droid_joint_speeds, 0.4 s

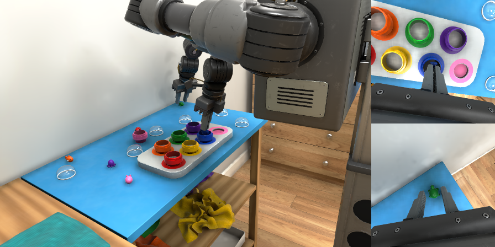R joints 91 26 -122 65 -50 -9 -26, 715 -346 28, 39 -15 -91, -37 -93 0, 34. L joints 100 -12 -113 119 -71 -18 37, 386 -27 78, 28 -6 -96, -6 -100 4, 3. Torso joints 701. Base. Camera -100 757 475, 54 -75 -39, -82 -57 -6

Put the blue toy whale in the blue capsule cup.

[-0.03, -0.02, -0.01, -0.08, 0.03, 0.03, -0.05, 0.69, -0.07, -0.01, -0.05, -0.06, 0.01, -0.03, -0.05, 1.00, 0.000, 0.000, 0.000, 0.000]
